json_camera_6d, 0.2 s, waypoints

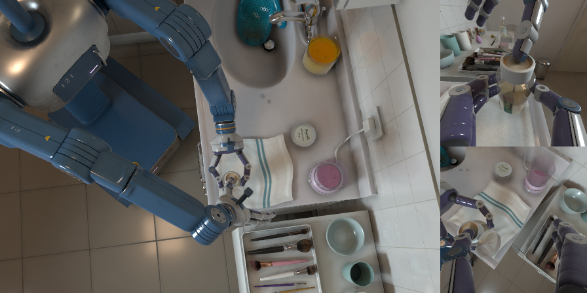R 83 147 1173, 46 -14 88, 71 65 -27, 126, tips 0 -76 145, 12 74 147, -12 74 147. L 35 104 1256, 12 98 15, -99 12 -2, 46, tips 0 33 146, 12 -29 146, -12 -31 147. Camera 1344, 0 -22 -98
{"right": {"position": [0.083, 0.147, 1.173], "rotation": [0.530, -0.747, -0.401, 0.711, 0.649, -0.270], "gripper": 0.126, "thumb": [0.000, -0.076, 0.145], "index": [0.012, 0.074, 0.147], "middle": [-0.012, 0.074, 0.147]}, "left": {"position": [0.035, 0.104, 1.256], "rotation": [0.040, 0.144, -0.989, -0.992, 0.123, -0.022], "gripper": 0.046, "thumb": [0.000, 0.033, 0.146], "index": [0.012, -0.029, 0.146], "middle": [-0.012, -0.031, 0.147]}}

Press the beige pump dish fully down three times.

{"right": {"position": [0.087, 0.147, 1.166], "rotation": [0.511, -0.765, -0.393, 0.712, 0.632, -0.305], "gripper": 0.126, "thumb": [0.000, -0.075, 0.146], "index": [0.012, 0.074, 0.147], "middle": [-0.012, 0.074, 0.147]}, "left": {"position": [0.036, 0.103, 1.252], "rotation": [0.045, 0.138, -0.989, -0.992, 0.123, -0.028], "gripper": 0.031, "thumb": [0.000, 0.008, 0.138], "index": [0.012, -0.011, 0.141], "middle": [-0.012, -0.010, 0.142]}}
